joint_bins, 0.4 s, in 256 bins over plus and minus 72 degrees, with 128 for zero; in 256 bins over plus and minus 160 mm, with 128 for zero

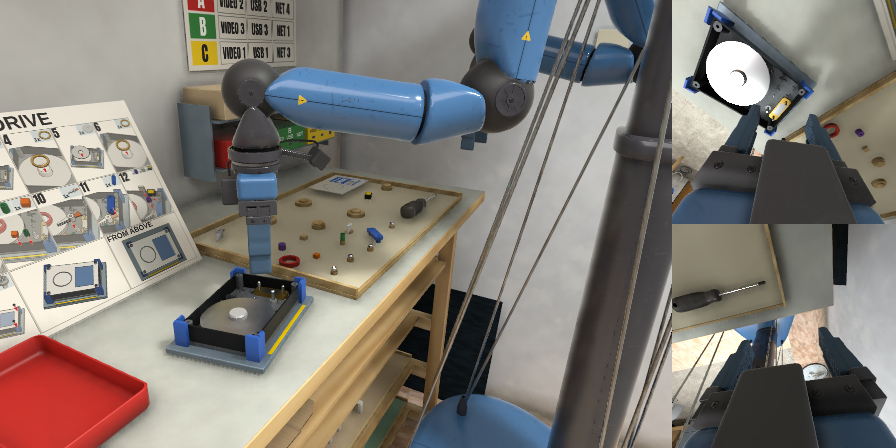R joints 4 -35 137 0 -102 -1, 220 -226 152, 0 0 -100, -6 -100 0, 94. L joints 37 -2 100 0 -98 3, 356 421 81, 0 0 -100, 63 -77 0, 66. Torso joints 845. Base. Camera -31 899 360, 45 -82 -36, -87 -49 2

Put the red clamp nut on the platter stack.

128 128 128 128 128 128 255 101 123 133 128 129 208 178 128 128 128 128
